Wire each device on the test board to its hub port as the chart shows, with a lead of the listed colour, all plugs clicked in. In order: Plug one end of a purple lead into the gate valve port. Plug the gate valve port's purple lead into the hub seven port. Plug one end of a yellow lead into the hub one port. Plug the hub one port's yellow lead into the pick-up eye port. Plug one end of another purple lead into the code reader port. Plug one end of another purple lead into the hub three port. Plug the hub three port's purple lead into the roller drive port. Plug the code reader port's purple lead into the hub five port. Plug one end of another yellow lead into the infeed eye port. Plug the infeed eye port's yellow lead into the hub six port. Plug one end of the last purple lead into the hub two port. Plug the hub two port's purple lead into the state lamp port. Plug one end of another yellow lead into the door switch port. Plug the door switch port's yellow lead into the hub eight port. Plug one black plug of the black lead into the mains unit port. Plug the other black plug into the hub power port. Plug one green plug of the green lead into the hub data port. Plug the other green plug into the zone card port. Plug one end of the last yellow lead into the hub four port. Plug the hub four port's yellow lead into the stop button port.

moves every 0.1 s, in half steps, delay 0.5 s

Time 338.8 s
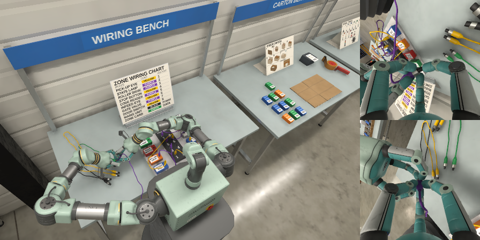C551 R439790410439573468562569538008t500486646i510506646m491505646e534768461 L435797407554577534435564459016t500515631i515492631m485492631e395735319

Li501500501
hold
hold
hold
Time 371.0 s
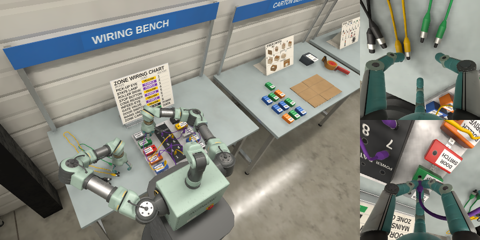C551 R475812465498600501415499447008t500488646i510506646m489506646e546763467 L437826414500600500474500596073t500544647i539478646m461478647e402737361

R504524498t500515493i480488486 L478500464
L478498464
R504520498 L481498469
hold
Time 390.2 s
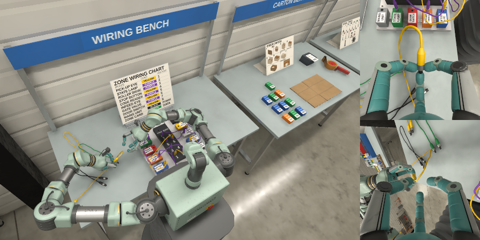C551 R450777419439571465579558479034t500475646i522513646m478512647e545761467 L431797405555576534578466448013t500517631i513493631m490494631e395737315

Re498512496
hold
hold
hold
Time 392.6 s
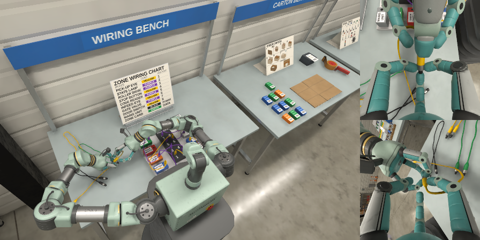C551 R437785408431560459551580532034t500475646i522513646m478512647e538772461 L430797405554576534579468448013t500517631i512493631m489494630e395737315

hold
Rt500504500i497498500m504498500
Ri496498500
Rt500505500i496498500m505498500
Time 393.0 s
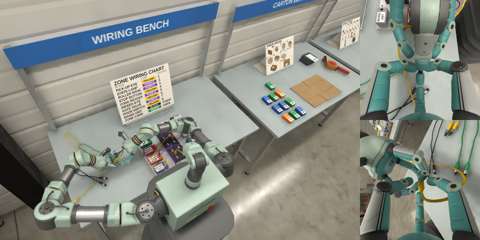C551 R435790407432560459551580533034t500475646i522513646m478512647e537774460 L430797405554576534579468448013t500517631i512493631m489494630e395737315

Rt500505500i496498500m505497500
Rt500504500i496497500m505497500
Rt500505500i496497500m505497500
Rt500504500i496497500m505497500
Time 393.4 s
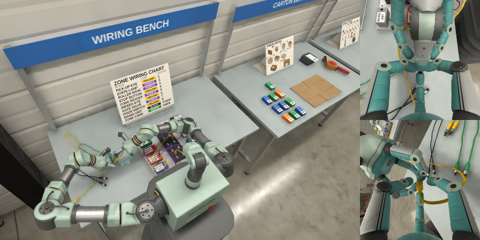C551 R435791407432560459551580533033t500476646i521512646m479512647e537775460 L430797405554576534579468448013t500517631i512493631m489494630e395737315

Rt500504500i496498500m505497500
Rt500505500i496498500m505497500
Rt500499500i495498500m501500499
Rt500504498i494497497m507496496
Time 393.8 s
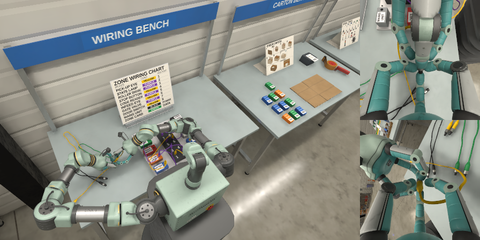C551 R435791407432560459551580533019t500483646i516509647m485508647e537775460 L430797405554576534579468448013t500517631i512493631m489494630e395737315

Rt500512494i486492492m515491491
Rt500515493i483490489m518489489
Ri484491490
hold
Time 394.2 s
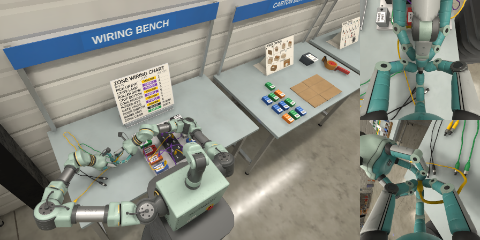C551 R435791407432560459551580533012t500486647i513507647m489507648e537775460 L430797405554576534579468448013t500517631i512493631m489494630e395737315

hold
hold
hold
hold
hold
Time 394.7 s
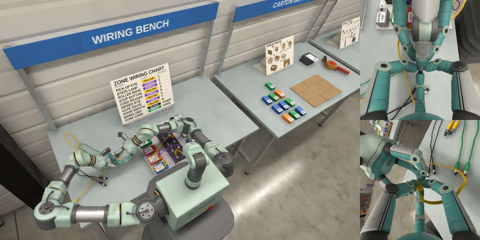C551 R435791407432560459551580533009t500487646i511506647m490506647e537775460 L430797405554576534579468448013t500517631i512493631m489494630e395737315

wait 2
Lt500497498i497505497m501500500
Lt500499500i499500500m501500500
Lt500502500i501499500m499499500
Lt500503500i502499500m497499500
Lt500504500i504498500m496498500
Lt500505500i505497500m494497500
Lt500503501i505498501m495497501
Li504498501m496497501
Li502499501
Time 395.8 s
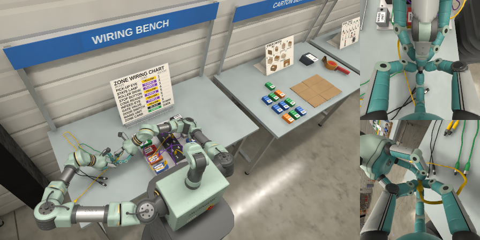C551 R435791407432560459551580533008t500487646i511507647m490506647e537775460 L430797405554576534579468448016t500519631i513492631m488493631e395737315

Lm498499501
hold
hold
hold
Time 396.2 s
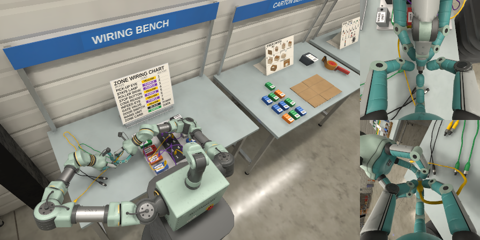C551 R435791407432560459551580533009t500487646i511507647m490506647e537775460 L430797405554576534579468448027t500523632i518489631m482490631e395737315

hold
L499496498
R504496500 L492494492
R510492502499502498500 L484492487
R518486508 L473488481
R528480515492510490500 L469488476
R539476525482524477500 L470490475499500503500
R546478533466542460500 L461496464492498508500
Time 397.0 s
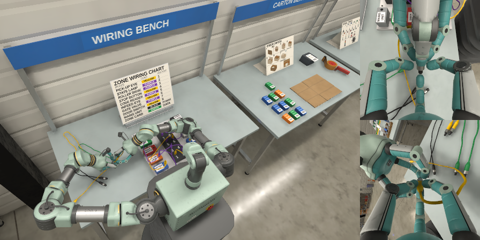C551 R435791407432560459551580533009t500487646i511507647m490506647e537775460 L430797404555576534579467448029t500523632i519489632m480489632e395737315

R550482538455560443500 L444502448484494518500
R551488539446576433500i483490489m518489489 L418508423477492527500e508486462
R549490540447586429500t500515492i481489488m520488487 L400512405471488534500e510494450
R549492540449592428500t500517491i479488486m522487485 L386516393467488540500e511500448
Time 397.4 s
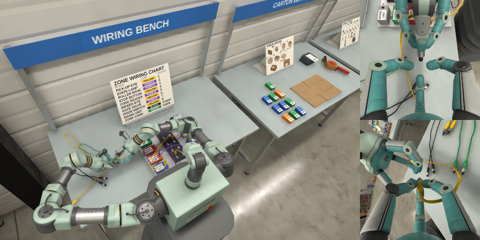C551 R438789409432562460555578528009t500487646i511507647m490506647e539773461 L425796401554576535579468448029t500523632i519489632m480489632e395738311

R548492543452598431500t500518490i479487485m523487484 L382518387466486542500e511506452
R550494542455602432500 L385530390466486544500
R550492542458606435500 L392550397466484544500
R550494542463608437500 L409574412466484544500
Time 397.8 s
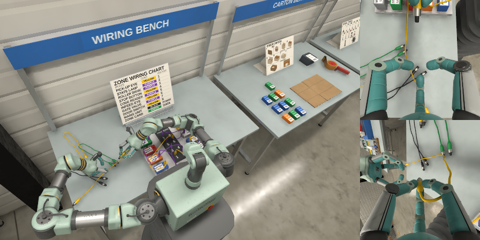C551 R446787415441573465580558486008t500487646i511506647m490506647e541768464 L414797392544585529584472453029t500523632i519489632m480489632e396737305

R550494542468612439500 L424594427469486541500e498526496
R550494542473614444500 L445590447475488534500e495528509
R548494543478616446500 L466570464482492525500e496524506
R548494543483618449500 L483540479
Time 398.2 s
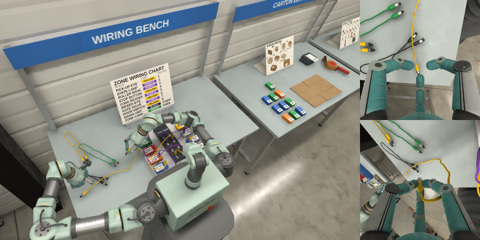C551 R452787421452583472576524440008t500488646i511506646m491506647e540764464 L398801377526595517591482462029t500523632i519489632m480489632e398738298

R550494542486620452500 L494518490495498509500
R549494540492622456500
R549494540498624458500 L501498497
R547494539504618462500
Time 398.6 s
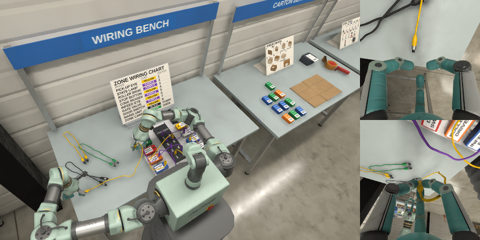C551 R460787428467592481531492405008t500488646i511506646m491506647e540758465 L386815365506600503596495471029t500523632i519489632m480489632e398741296

R543494536506608467500
R536496529507586475500
R526496520506560482500
R515498511502534490500
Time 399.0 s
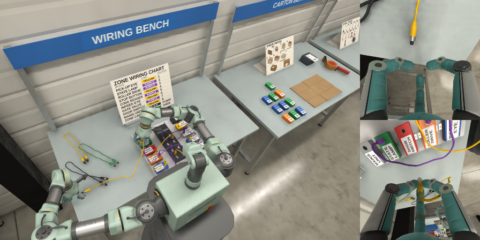C551 R468787436485598492459486410008t500488646i511506646m491506647e539751465 L384819363501600500596499473029t500523632i519489632m480489632e398743296

Rt500512494i484491491m516490490
hold
hold
Rt500513494i484491490
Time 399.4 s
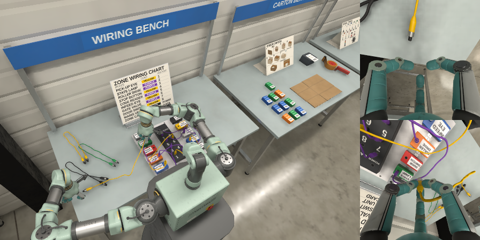C551 R473786441497600499421497439008t500488646i511506646m491506647e539748465 L383819363501600500596499473029t500523632i519489632m480489632e398743296

hold
hold
L504496509500506500500
L505496522500516500500
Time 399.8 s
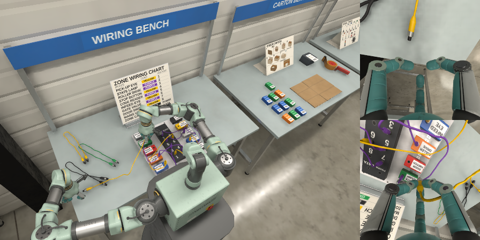C551 R474786442500600500415500448008t500487646i511506647m490506647e538747465 L383819363501600500596499473029t500523632i519489632m480489632e398743296

L507496549500534500500
L509498568500548500500
L511498567501548502500
L508498551501536502500
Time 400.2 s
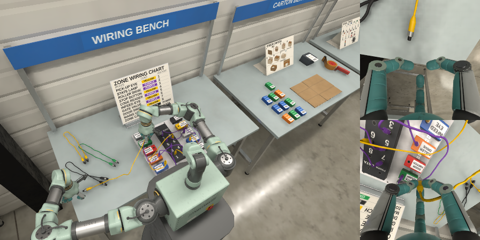C551 R474786442500600500415500447008t500487647i511506647m490506647e538747465 L383819363501600500596499472029t500523632i519489632m480489632e398743296

L507496527501522502500
R503496497
hold
hold
